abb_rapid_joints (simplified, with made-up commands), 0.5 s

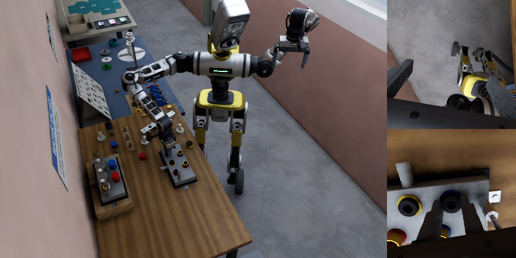R joints 92 51 -111 104 -94 70 -73, 430 -240 913, 0 0 -100, -81 -59 0, 27. L joints 9 144 26 92 -29 111 -157, 274 297 1380, 0 0 -100, 0 -100 0, 110. Torso joints 468. Base. Camera 1439 64 2097, -71 -12 -70, -14 99 -3
T_ROB_R: MoveAbsJ [91.7,51.5,-111.4,103.9,-94.1,70.2,-73.4], v10, fine, tool0;
T_ROB_R: g_MoveTo 26.9;
T_ROB_L: MoveAbsJ [9.0,143.9,25.5,91.9,-29.5,111.4,-156.7], v10, fine, tool0;
T_ROB_L: g_MoveTo 110.0;
Set_torso [468.5];
Set_base [0.0,0.0,0.0];

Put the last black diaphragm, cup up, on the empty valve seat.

T_ROB_R: MoveAbsJ [91.6,51.5,-111.5,103.9,-94.2,70.1,-73.4], v10, fine, tool0;
T_ROB_R: g_MoveTo 41.9;
